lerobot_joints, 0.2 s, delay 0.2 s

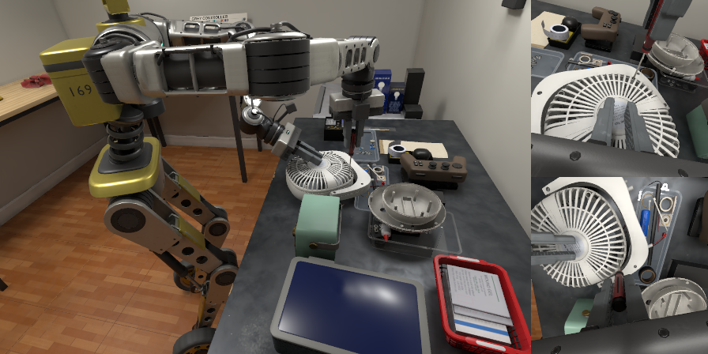R joints 95 40 -103 82 -85 81 -38, 516 -221 912, 0 0 -100, 98 -17 0, 14. L joints 84 -7 -124 93 11 -62 -66, 452 -158 843, 75 -43 -51, -50 -87 0, 15. Torso joints 395. Base. Camera 179 -799 1271, 16 81 -57, 97 -25 -8
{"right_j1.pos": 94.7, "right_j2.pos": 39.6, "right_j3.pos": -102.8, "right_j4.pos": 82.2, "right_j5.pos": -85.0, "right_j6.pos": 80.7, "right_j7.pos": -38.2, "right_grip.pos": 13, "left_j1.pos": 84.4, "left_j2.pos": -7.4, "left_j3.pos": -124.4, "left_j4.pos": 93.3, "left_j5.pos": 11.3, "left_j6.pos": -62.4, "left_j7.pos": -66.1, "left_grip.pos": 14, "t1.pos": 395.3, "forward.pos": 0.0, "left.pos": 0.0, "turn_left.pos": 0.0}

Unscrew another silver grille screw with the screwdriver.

{"right_j1.pos": 96.0, "right_j2.pos": 39.3, "right_j3.pos": -104.5, "right_j4.pos": 82.1, "right_j5.pos": -84.0, "right_j6.pos": 80.1, "right_j7.pos": 17.5, "right_grip.pos": 0, "left_j1.pos": 84.1, "left_j2.pos": -7.5, "left_j3.pos": -124.7, "left_j4.pos": 92.7, "left_j5.pos": 12.7, "left_j6.pos": -61.5, "left_j7.pos": -66.6, "left_grip.pos": 14, "t1.pos": 393.7, "forward.pos": -0.1, "left.pos": 0.0, "turn_left.pos": 0.0}
